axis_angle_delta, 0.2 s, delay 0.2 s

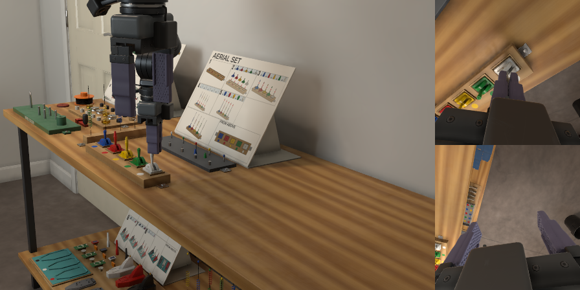R 522 -226 1100, 0 0 -100, 0 -100 0, 94. L 272 234 868, 0 0 -100, 15 -99 0, 6. Base. Camera 928 -904 1268, -38 88 -29, 92 40 2

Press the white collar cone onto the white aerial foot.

right position: 0.0 0.0 0.0
left position: 0.0 0.0 -0.4; rotation: 0.85 -0.30 0.42 0.1; gripper: 0.0
base: 0.0 0.0 0.0
